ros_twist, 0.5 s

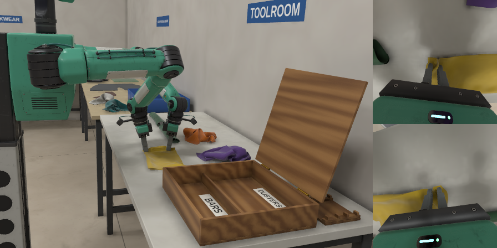R 443 113 865, 18 1 -98, 2 100 1, 13. L 553 111 866, -16 4 -99, -28 -96 1, 13. Base. Camera 175 -1433 1378, 28 93 -24, 96 -28 4

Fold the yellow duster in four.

right_twist: {linear: {x: -0.001, y: -0.008, z: 0.000}, angular: {x: 0.00, y: -0.01, z: 0.00}}
right_gripper: {position: 0.006}
left_twist: {linear: {x: -0.002, y: -0.008, z: 0.000}, angular: {x: 0.00, y: 0.01, z: -0.01}}
left_gripper: {position: 0.006}
cmd_vel: {linear: {x: 0.000, y: 0.000}, angular: {z: 0.000}}
